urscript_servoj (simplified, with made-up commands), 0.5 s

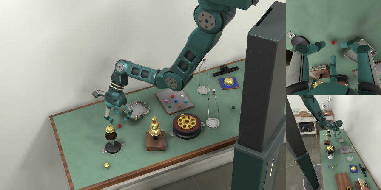R joints 1 19 66 40 -80 95, 497 64 879, 0 0 -100, -20 -98 0, 49, tips 0 -33 152, 28 16 152, -28 16 152. Torso joints 842. Base. Camera -452 1084 2179, 47 -60 -65, -82 -56 -8
servoj([0.0133, 0.3334, 1.1579, 0.6982, -1.3914, 1.6595])
rq_move(171)
set_thumb([0.000, -0.033, 0.152])
set_index([0.028, 0.016, 0.152])
set_middle([-0.028, 0.016, 0.152])
set_torso([0.842])
set_base([0.000, 0.000, 0.0000])

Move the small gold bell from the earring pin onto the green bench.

servoj([-0.0475, 0.2999, 1.6114, 0.6710, -1.6693, 1.9890])
set_thumb([0.000, -0.032, 0.152])
set_index([0.029, 0.017, 0.152])
set_middle([-0.029, 0.016, 0.152])
set_base([0.000, 0.000, -0.0001])
